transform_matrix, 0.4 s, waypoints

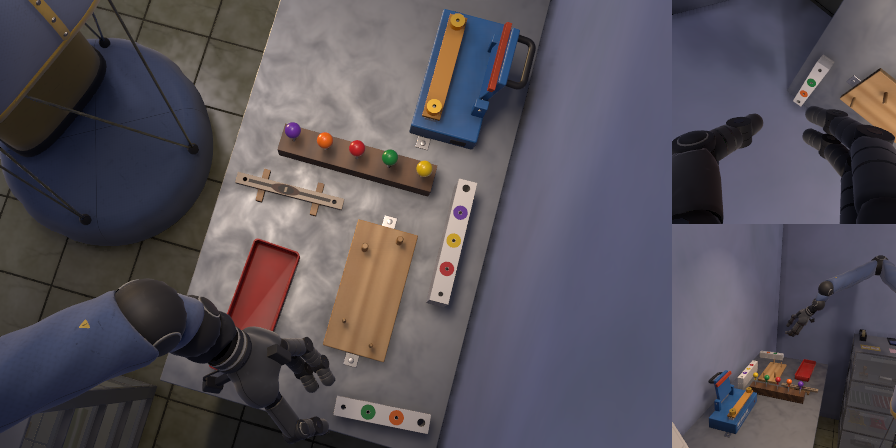R 865 -179 1007, 69 4 -72, -56 67 -49, 49, tips 0 -37 177, 15 35 178, -15 35 178. Base. Camera 871 -126 2225, -11 14 -98, 81 59 -1
matrix: -0.464 -0.558 0.688 0.865 -0.742 0.669 0.042 -0.179 -0.484 -0.491 -0.725 1.007; gripper: 0.049; thumb: 0.000 -0.037 0.177; index: 0.015 0.035 0.178; middle: -0.015 0.035 0.178
base: 0.000 0.000 0.000

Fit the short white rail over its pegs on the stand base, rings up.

matrix: -0.683 -0.473 0.557 0.909 -0.444 0.874 0.197 -0.156 -0.580 -0.113 -0.807 0.942; gripper: 0.050; thumb: 0.000 -0.038 0.176
